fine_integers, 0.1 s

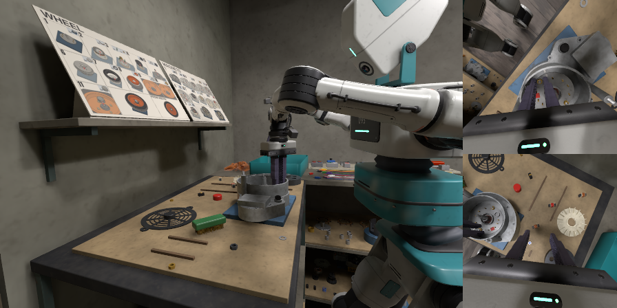R 428 -321 1063, 37 5 -93, 14 -99 0, 54. L 389 -83 939, 1 0 -100, 77 64 1, 19. Base. Camera 413 709 1153, 18 -98 -11, -98 -18 -3
42825,-32077,106289,-30528,-2182,-5907,5427,38917,-8285,93919,13360,28348,54,1903,0,0,0

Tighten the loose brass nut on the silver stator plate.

42838,-32086,106284,-30525,-2183,-5910,5427,38914,-8298,93926,5701,30859,29,1903,-1,-4,-3
